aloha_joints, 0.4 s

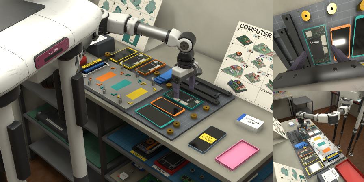R joints -17 97 98 98 85 81 27, 689 -272 911, 0 0 -100, -96 29 0, 83. Torso joints 672. Base. Camera -774 -891 1929, 73 42 -54, 49 -87 -2
[-0.301, 1.686, 1.717, 1.712, 1.476, 1.410, 0.468, 0.75, 0.672, 0.000, 0.000, 0.000]

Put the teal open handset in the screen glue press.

[-0.301, 1.652, 1.757, 1.709, 1.517, 1.374, 0.465, 0.75, 0.672, 0.000, 0.000, 0.000]
